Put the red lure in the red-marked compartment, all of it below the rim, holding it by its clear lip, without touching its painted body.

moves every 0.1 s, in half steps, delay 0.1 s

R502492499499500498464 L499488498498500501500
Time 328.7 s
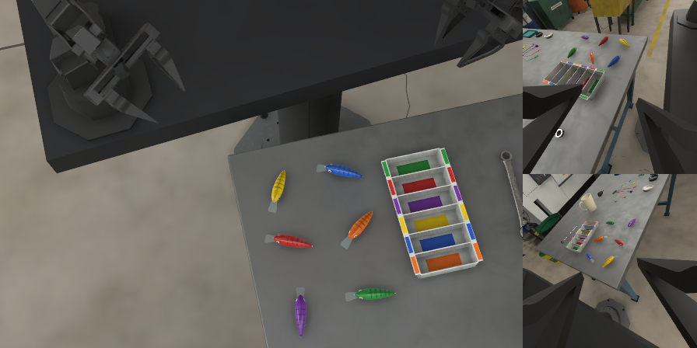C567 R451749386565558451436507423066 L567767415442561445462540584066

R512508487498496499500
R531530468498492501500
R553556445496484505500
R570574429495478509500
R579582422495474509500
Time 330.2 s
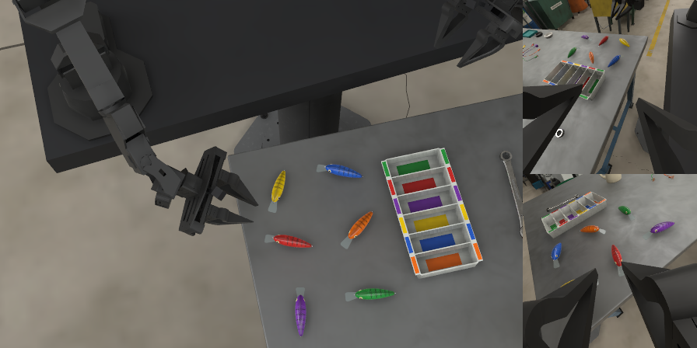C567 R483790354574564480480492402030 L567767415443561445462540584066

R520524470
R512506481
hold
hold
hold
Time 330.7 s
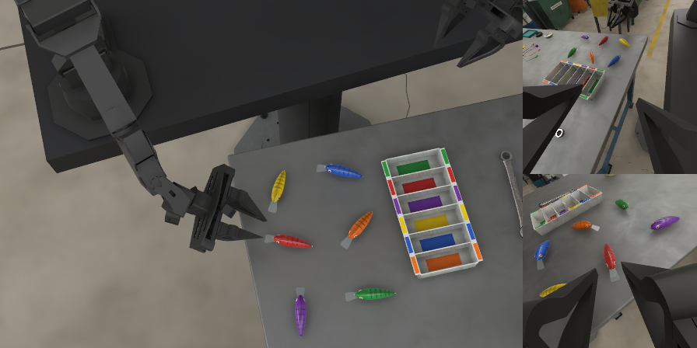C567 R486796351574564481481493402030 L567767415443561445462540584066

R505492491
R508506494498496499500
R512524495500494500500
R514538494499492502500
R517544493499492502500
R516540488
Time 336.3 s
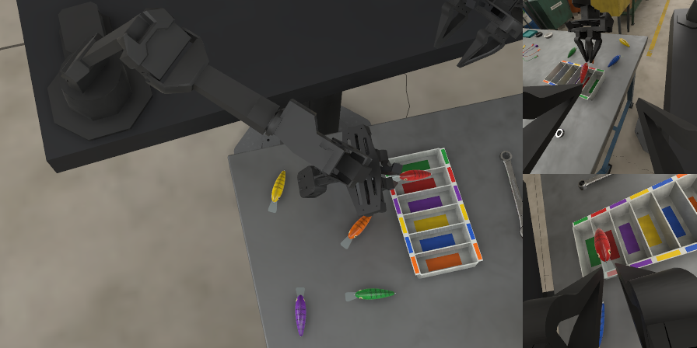C567 R545793370553584511516502401015 L567767415443561445462540584066

R535516500493506489500
R537520501493506488500
R533520502
R527516502
R518508501
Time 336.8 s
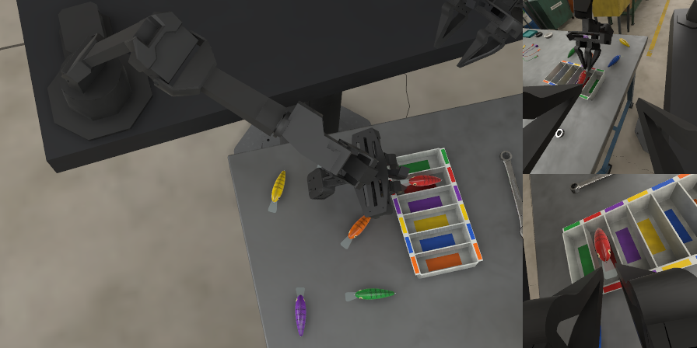C567 R550798370557582506513499401015 L567767415443561445462540584066

hold
R513484500
R513480500
hold
hold
R511480499497500495505
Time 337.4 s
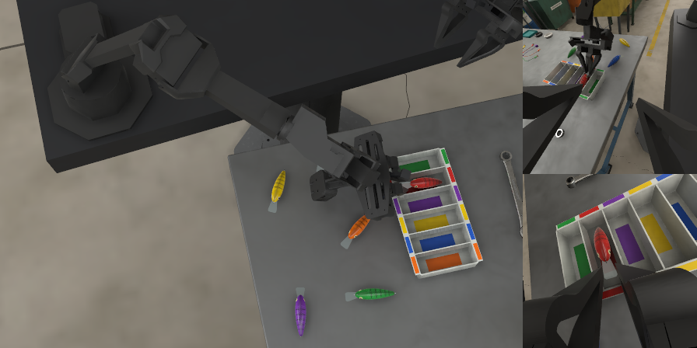C567 R551801371556582506513499401015 L567767415443561445462540584066

hold
R509474499
R506448494497500491500
R499418491495500490500
R484400491
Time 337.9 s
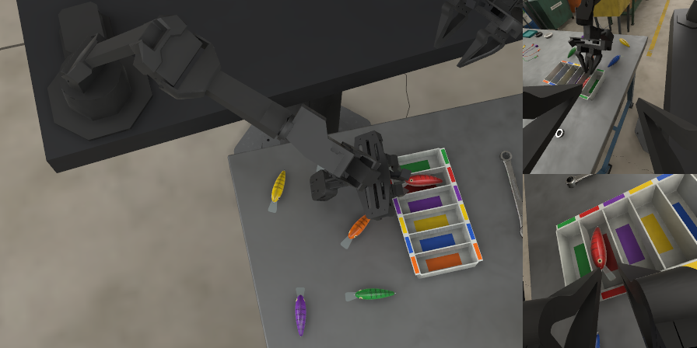C567 R551801371556583507513499401020 L567767415443561445462540584066

R471386491
R473392494495502490500
hold
R492432498496500493500
R499440498
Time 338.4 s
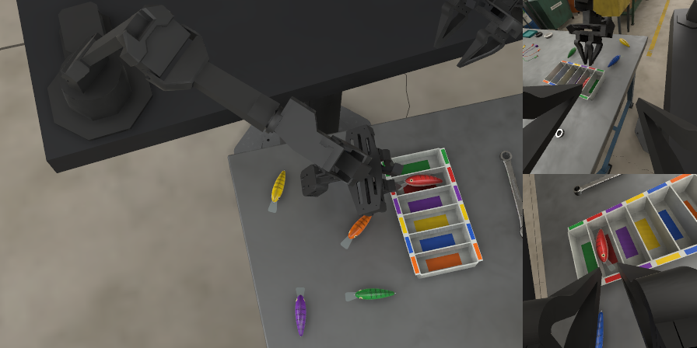C567 R547794370556582506513499401020 L567767415443561445462540584066

hold
R501434496493502489540
R491406503486504483540
R473376513476506476540
R451356525468508469515
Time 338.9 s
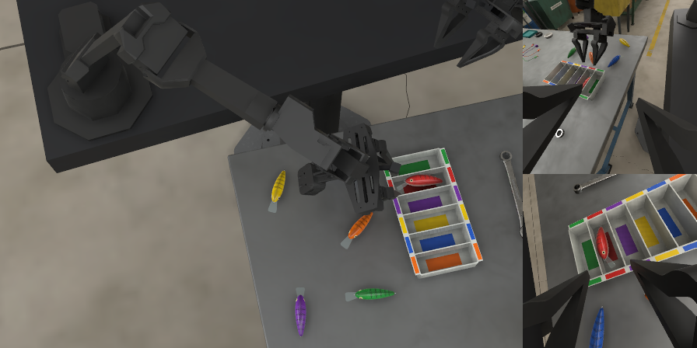C567 R545793371556582505512497401060 L567767415443561445462540584066

R434358532464508468500
R425378533467508471500
R428402530474506475500
R447424521481504481500
hold
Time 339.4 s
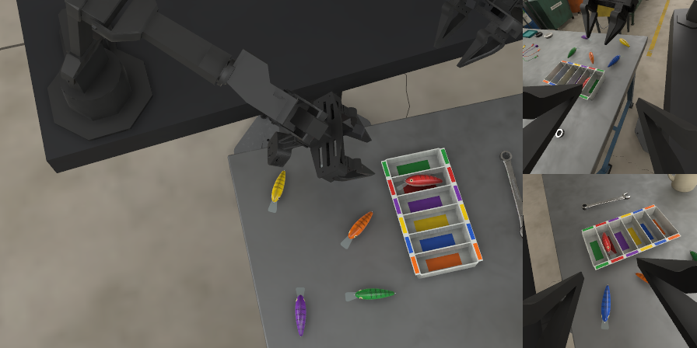C567 R533778376566574488505479402066 L567767415443561445462540584066

hold
R494456505495500490500
hold
hold
hold
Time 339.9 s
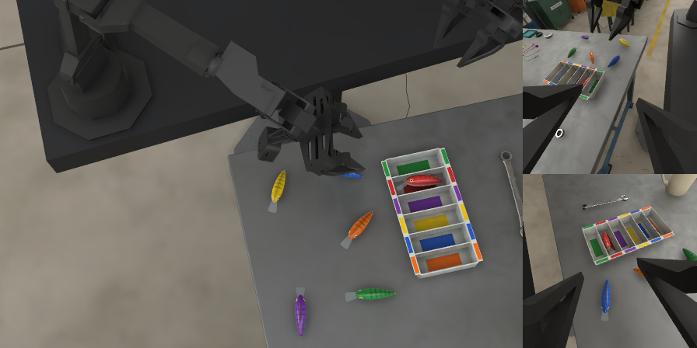C567 R530777377567572485505476403066 L567767415443561445462540584066

hold
hold
hold
hold
hold
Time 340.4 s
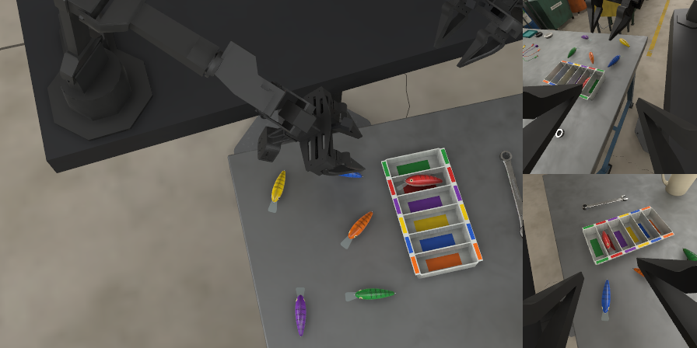C567 R530777377567572486505476403066 L567767415443561445462540584066

hold
hold
hold
hold
hold
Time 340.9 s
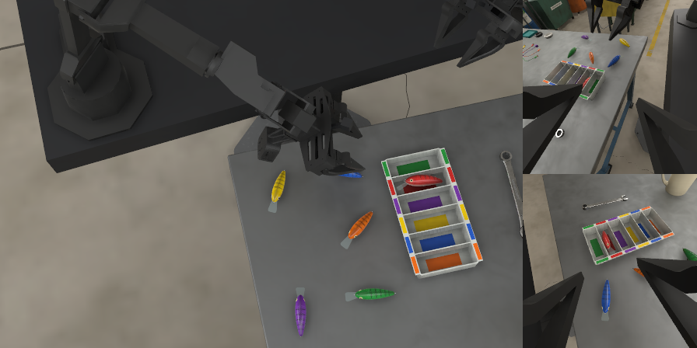C567 R530777377567572486505476403066 L567767415442561445462540584066

done
